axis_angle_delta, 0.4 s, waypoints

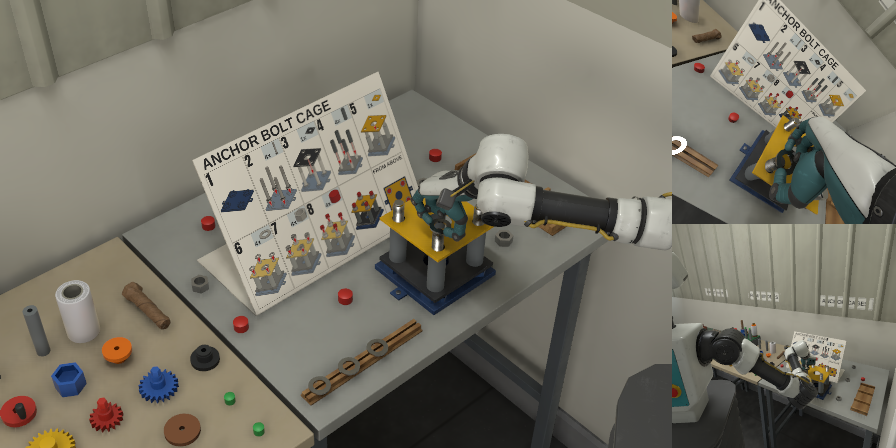R 441 -507 167, 0 -1 -100, 85 -53 0, 17, tips 17 24 107, 17 68 108, 6 44 68, -10 42 60, -21 40 54. Base. Camera 261 690 1237, 22 -72 -66, -96 -27 -2

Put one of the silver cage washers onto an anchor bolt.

position: 0.0 0.0 -0.3; rotation: -0.94 -0.33 0.08 0.3; gripper: 1.4; thumb: 0.0 0.2 -0.1; index: 0.0 -0.3 -0.1; middle: 0.0 0.0 0.0; ring: 0.0 0.0 0.0; little: 0.0 0.0 0.0
base: 0.0 0.0 0.0
